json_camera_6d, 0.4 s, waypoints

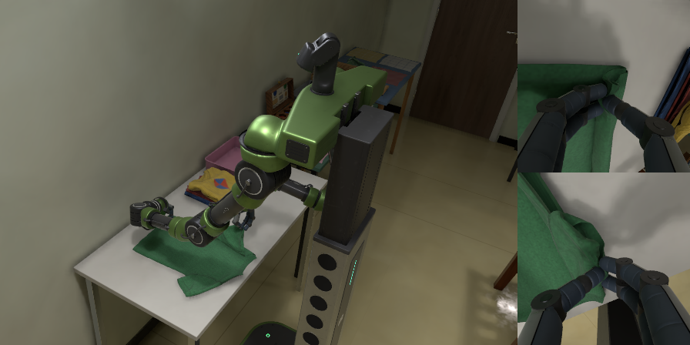R -62 215 1911, -6 83 56, 79 -30 53, 0, tips 0 -7 145, 12 4 147, -12 3 147. L -372 196 2003, 21 45 87, 36 -86 36, 0, tips 0 7 146, 12 -5 147, -12 -7 147. Base. Camera 1328, 8 -83 -55
{"right": {"position": [-0.062, 0.215, 1.911], "rotation": [-0.610, -0.475, 0.633, 0.790, -0.304, 0.533], "gripper": 0.000, "thumb": [0.000, -0.007, 0.145], "index": [0.012, 0.004, 0.147], "middle": [-0.012, 0.003, 0.147]}, "left": {"position": [-0.372, 0.196, 2.003], "rotation": [-0.909, -0.232, 0.345, 0.357, -0.862, 0.359], "gripper": 0.000, "thumb": [0.000, 0.007, 0.146], "index": [0.012, -0.005, 0.147], "middle": [-0.012, -0.007, 0.147]}, "base": [0.000, 0.000, 0.000]}

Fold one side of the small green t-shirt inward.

{"right": {"position": [-0.058, 0.213, 1.920], "rotation": [-0.617, -0.470, 0.631, 0.784, -0.297, 0.545], "gripper": 0.000, "thumb": [0.000, 0.016, 0.131], "index": [0.012, -0.015, 0.136], "middle": [-0.012, -0.016, 0.136]}, "left": {"position": [-0.372, 0.196, 2.003], "rotation": [-0.909, -0.232, 0.345, 0.357, -0.863, 0.359], "gripper": 0.000, "thumb": [0.000, -0.017, 0.132], "index": [0.012, 0.012, 0.137], "middle": [-0.012, 0.013, 0.137]}, "base": [0.000, 0.000, 0.000]}
